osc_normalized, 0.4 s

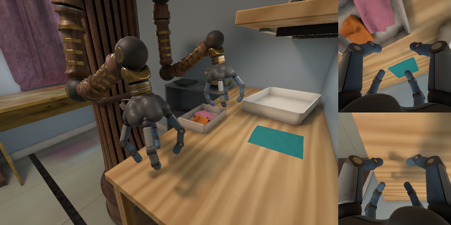R 541 -289 887, 22 0 -98, 67 72 15, 93, tips 0 -56 179, 57 0 179, 0 56 179, -57 0 179. L 547 176 920, 27 2 -96, -32 95 -7, 106, tips 0 68 179, 60 0 179, 0 -58 179, -60 0 179. Base. Camera 826 -540 1178, -62 68 -40, 75 66 -4

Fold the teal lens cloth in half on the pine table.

[0.216, 0.378, -0.014, 0.002, 0.025, 0.001, 0.05, 0.000, 0.000, 0.000, 0.000, 0.000, 0.000, 0.000, 0.000, 0.000, 0.000, 0.000, 0.000, 0.171, 0.056, -0.037, -0.066, 0.004, 0.163, 0.03, 0.000, -0.025, 0.000, -0.032, 0.000, 0.000, 0.000, 0.010, 0.000, 0.007, 0.000, 0.000, 0.000, 0.000, 0.000]
